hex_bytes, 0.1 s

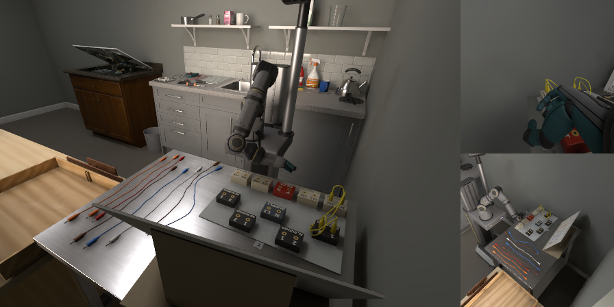R 226 450 703, 74 60 31, 52 -20 -83, 11, tips 15 22 91, 14 56 92, 5 36 62. Base. Camera 621, 1 49 87, 100 -1 0

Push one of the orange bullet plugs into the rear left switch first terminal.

81E7F47CA7E87EA838DB5800800800800800800800800800800800800
